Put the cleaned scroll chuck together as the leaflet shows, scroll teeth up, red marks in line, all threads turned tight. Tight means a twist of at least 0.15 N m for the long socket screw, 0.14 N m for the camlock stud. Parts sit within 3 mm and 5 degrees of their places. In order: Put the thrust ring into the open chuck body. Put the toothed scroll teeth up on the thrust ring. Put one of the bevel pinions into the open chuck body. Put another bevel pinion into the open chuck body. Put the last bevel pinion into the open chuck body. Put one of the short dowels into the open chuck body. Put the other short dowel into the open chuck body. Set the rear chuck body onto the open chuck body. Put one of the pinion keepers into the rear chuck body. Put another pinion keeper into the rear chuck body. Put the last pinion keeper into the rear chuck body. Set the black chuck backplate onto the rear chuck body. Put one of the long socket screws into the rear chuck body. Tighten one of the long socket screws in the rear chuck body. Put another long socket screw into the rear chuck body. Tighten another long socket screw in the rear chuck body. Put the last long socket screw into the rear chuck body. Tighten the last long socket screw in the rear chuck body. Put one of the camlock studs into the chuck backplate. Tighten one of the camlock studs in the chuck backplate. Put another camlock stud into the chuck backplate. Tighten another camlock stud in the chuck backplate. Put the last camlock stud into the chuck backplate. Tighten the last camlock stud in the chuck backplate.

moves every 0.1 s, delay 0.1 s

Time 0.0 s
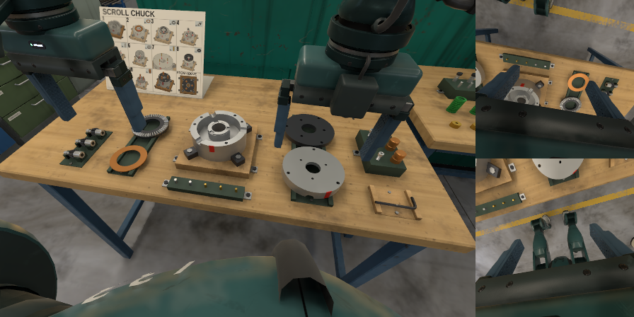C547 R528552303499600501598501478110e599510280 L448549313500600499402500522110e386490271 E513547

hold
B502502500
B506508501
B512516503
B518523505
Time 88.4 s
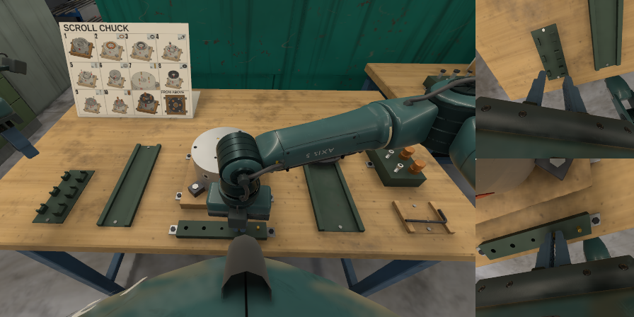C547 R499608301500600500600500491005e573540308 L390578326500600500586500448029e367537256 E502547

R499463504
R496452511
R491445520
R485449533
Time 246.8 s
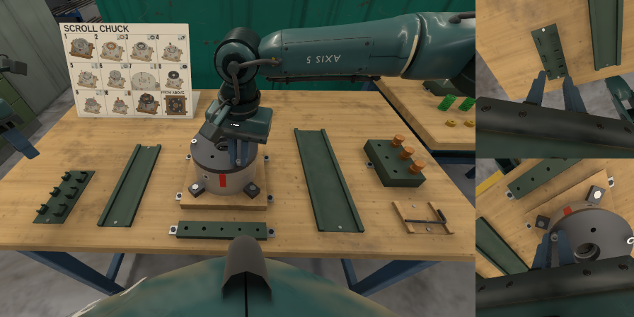C547 R499583326499600500404500528012e571520306 L390578326500600500586500448029e367537256 E502547

hold
hold
hold
hold
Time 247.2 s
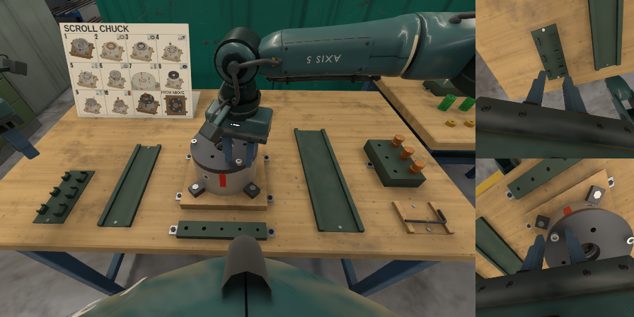C547 R499583326499600500404500528036e571520306 L390578326500600500586500448029e367537256 E502547

R500499500
R500494500
R502488500500499500500
R513487502500494500500
R525489503500488500500
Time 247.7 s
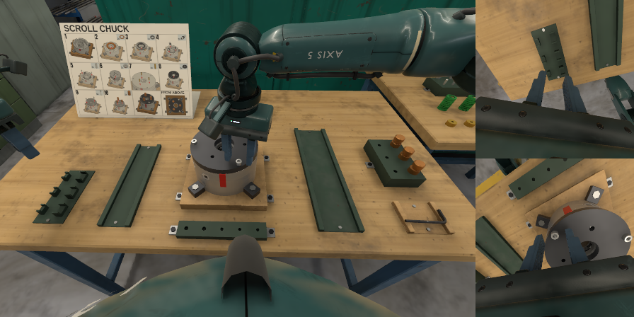C547 R501579326500600500403500524036e574518305 L390578326500600500586500448029e367537256 E502547

R541492505500481500500
R553495506500476500500
R561498507500473500500
R565501507500470500500
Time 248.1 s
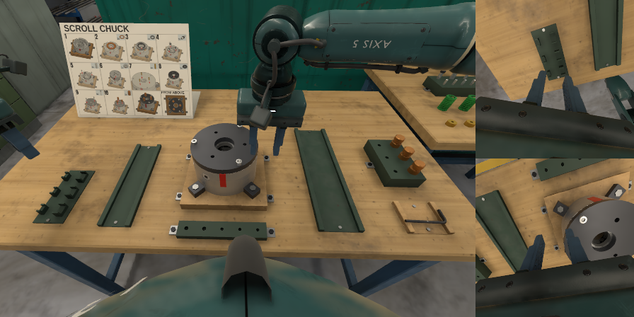C547 R519577328500600500400500497036e591519299 L390578326500600500586500448029e367537256 E502547

R566502507499469500500
R566503507499470500500
R566504508500469500500
R566506508500469500500
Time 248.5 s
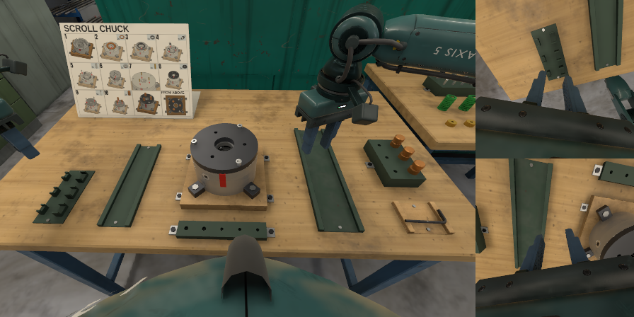C547 R547578331499600499411499454036e610524286 L390578326500600500586500448029e367537256 E502547

R566507507500470500500
R565507507500470500500
R565508507500469500500e520506472
R565509508500469499500e516504475
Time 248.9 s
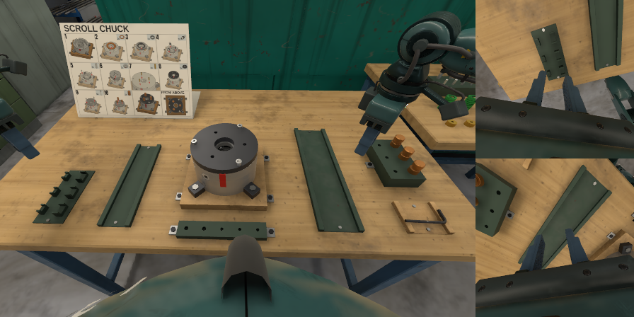C547 R575581334499600500440499420036e621529273 L390578326500600500586500448029e367537256 E502547

R564510508501470500500e513504478
R563511507500471500500e510508483
R556513506500474500500e507507487
R545514505500478499500
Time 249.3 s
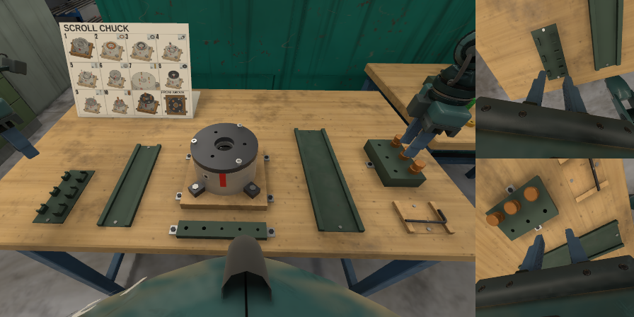C547 R604586338499600500482499402036e626531266 L390578326500600500586500448029e367537256 E502547

R531513504501485499500
R517513503500491500500
R506511501500496500500
R501509500
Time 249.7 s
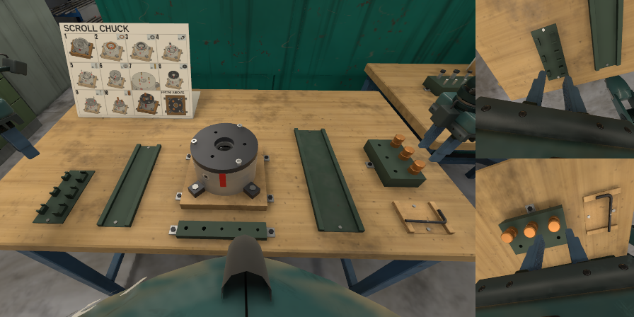C547 R614591339499600500497500400036e626533265 L390578326500600500586500448029e367537256 E502547

R500505500
hold
hold
hold
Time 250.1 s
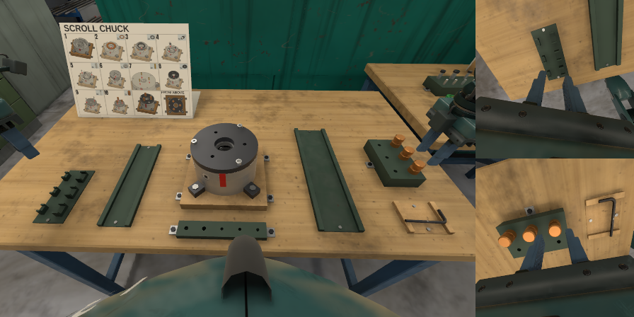C547 R614592339500600500498500400036e626533265 L390578326500600500586500448029e367537256 E502547

R499503500
R499508500
R500514500
R500516500
R500513500
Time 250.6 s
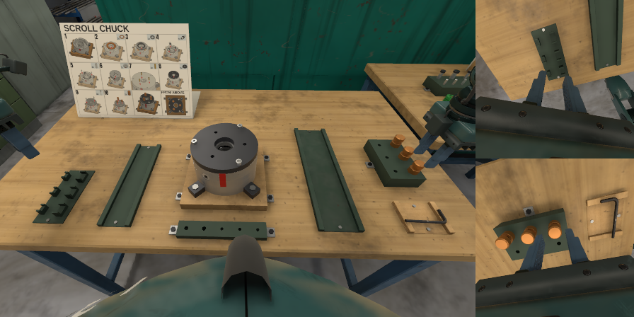C547 R614597339500600500498500400036e626535265 L390578326500600500586500448029e367537256 E502547

R500509500
R500505500
hold
hold
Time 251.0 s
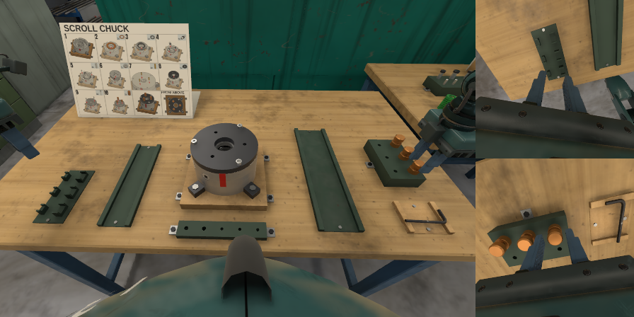C547 R614600339500600500498500400036e626535265 L390578326500600500586500448029e367537256 E502547

hold
R500500500500499500464
hold
hold
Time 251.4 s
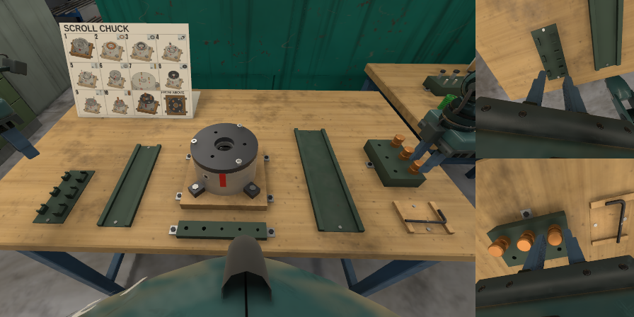C547 R614600339500600500499500400024e626535265 L390578326500600500586500448029e367537256 E502547

hold
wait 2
R500496500
R500489500
R494481501501498500500
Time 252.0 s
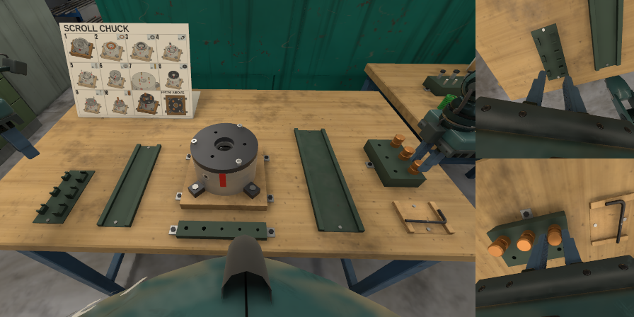C547 R614598339500600500499500400024e626535265 L390578326500600500586500448029e367537256 E502547

R483475502501493500500
R469473504500485500500
R453473506499478500500
R443476506499473500500e487488522
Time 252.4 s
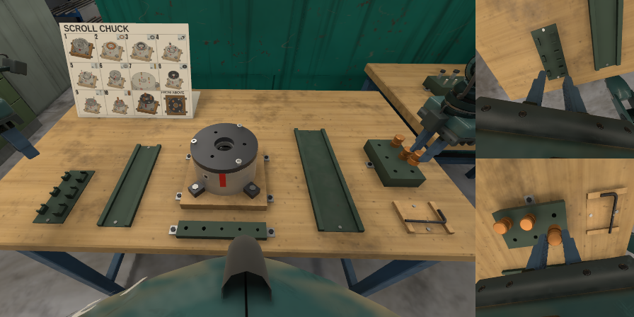C547 R604589340500600501514501401024e624532269 L390578326500600500586500448029e367537256 E502547

R438479506500470500500e484488525
R436482506500469500500e480488528
R435484507500469501500
R435485507500469501500
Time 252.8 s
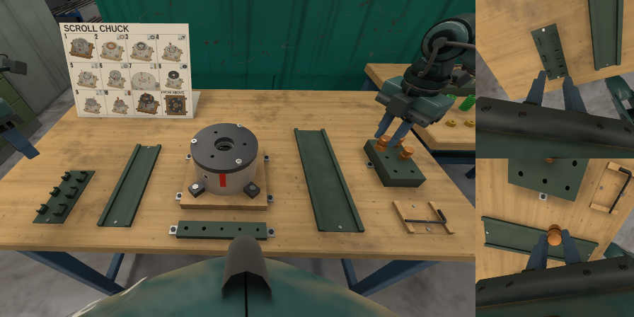C547 R574579343500600500559500419024e616527280 L390578326500600500586500448029e367537256 E502547

R434486506500469501500
R434487506500469500500
R434489507500469500500
R434489507500468501500
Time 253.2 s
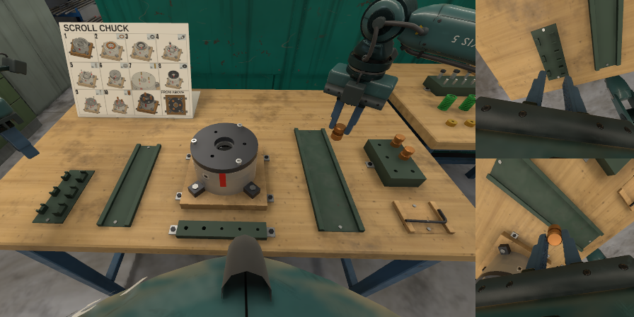C547 R546574346500600500589500455024e601524294 L390578326500600500586500448029e367537256 E502547

R435490507500469501500e452492527
R434491507500469501500
R433492507500468500500
R433494506500468500500
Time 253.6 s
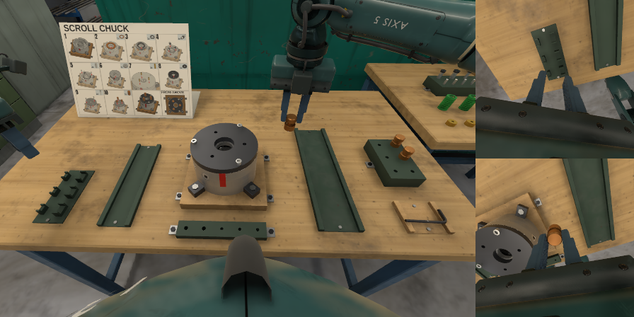C547 R522570348500600500600500494024e579522305 L390578326500600500586500448029e367537256 E502547

R433496506500468501500
R439498506501471501500
R447501506501474501500
R460505505501481500500
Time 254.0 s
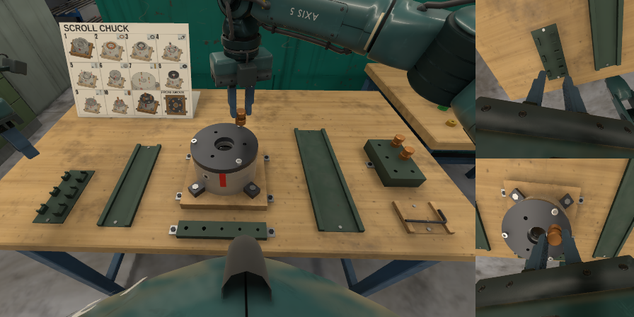C547 R494569350500600500593500538024e553523308 L390578326500600500586500448029e367537256 E502547

R475508503500488500500
R489510502500494500500
R497510502
R500507501
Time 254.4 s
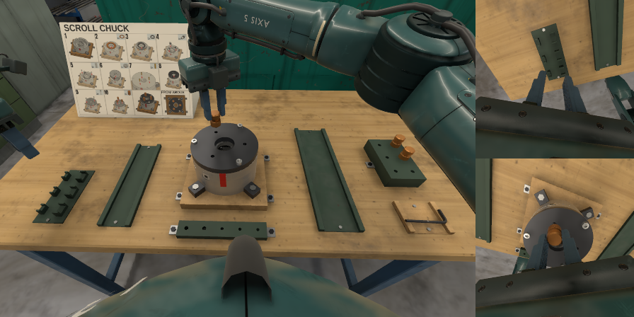C547 R485573351500600499585500553024e545525308 L390578326500600500586500448029e367537256 E502547

R501503500
hold
hold
hold
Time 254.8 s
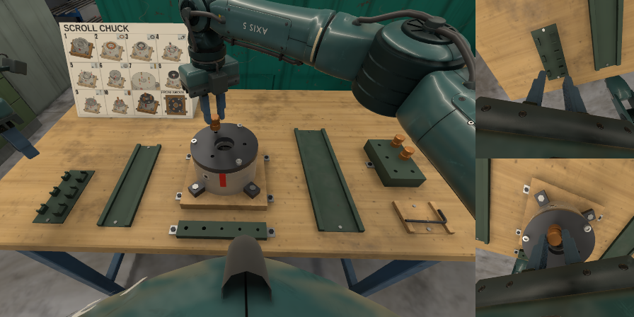C547 R485574351500600500585500553024e546525308 L390578326500600500586500448029e367537256 E502547

R499500500
R499502501
R500504501
R500505500
R500506500
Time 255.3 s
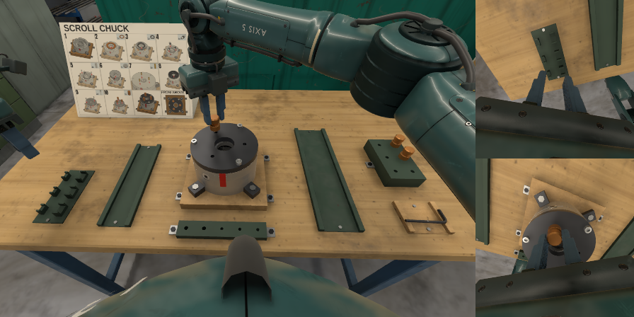C547 R485576352500600500585500553024e545526308 L390578326500600500586500448029e367537256 E502547

R500505500
hold
R500500500
hold
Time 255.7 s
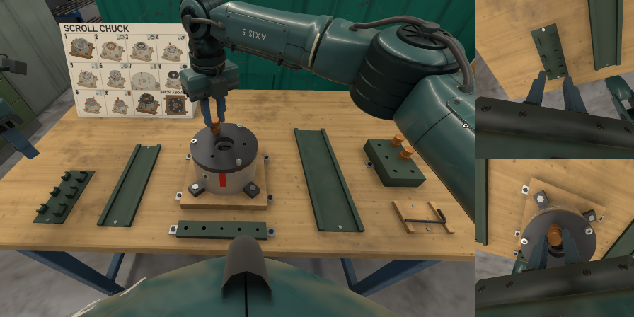C547 R485576352501600499585500553024e545527308 L390578326500600500586500448029e367537256 E502547

hold
hold
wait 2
R499500500500510501500
R499500500501522501500
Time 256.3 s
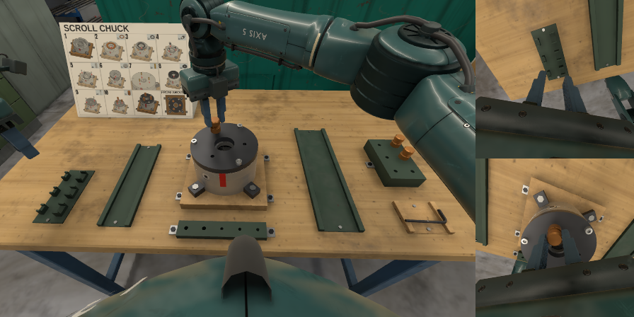C547 R485576352500600500590500544024e546526308 L390578326500600500586500448029e367537256 E502547

R499500501501536500500
R500500501500548500500
R500500501500555500500
R500500501500557499500
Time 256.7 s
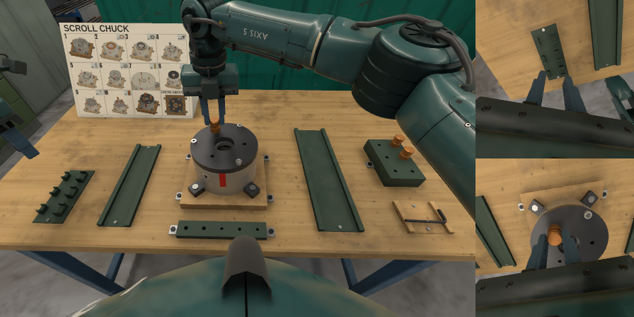C547 R485576352500600500599500485024e546526308 L390578326500600500586500448029e367537256 E502547

R500500501501556499500
R500500501501556499500
R500500500500557499500
R500500500500556500500
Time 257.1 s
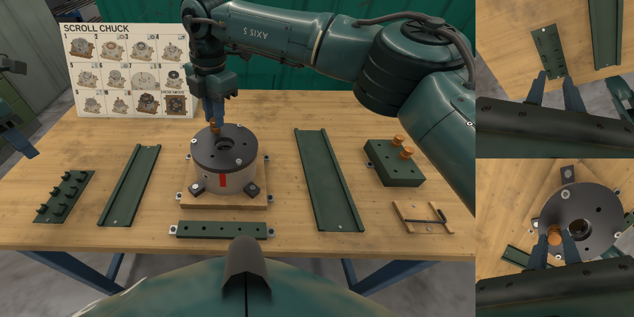C547 R485576352499600500547500412024e546525308 L390578326500600500586500448029e367537256 E502547

R500500500500555499500
R500500500500556499500
R500500500500556499500
R500501500500556499500
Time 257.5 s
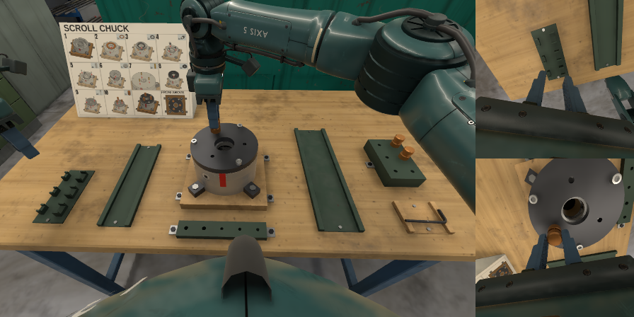C547 R485576352500600500478500402024e546524308 L390578326500600500586500448029e367537256 E502547

R500501500500556499500
R500501500500556499500
R500501500501556499500
R500501500501556499500
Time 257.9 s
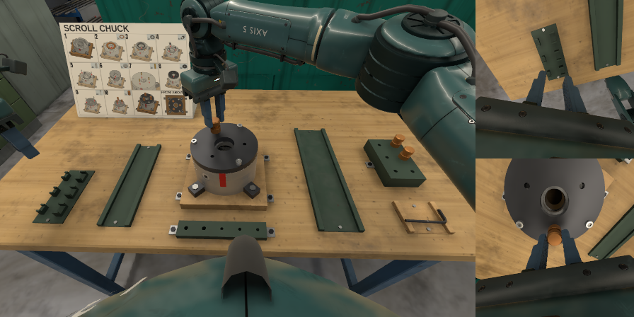C547 R485577352500600500414500449024e546523308 L390578326500600500586500448029e367537256 E502547

R500501500500557499500
R500501500500557499500e499494498
R500501500500556499500
R500501500500556499500
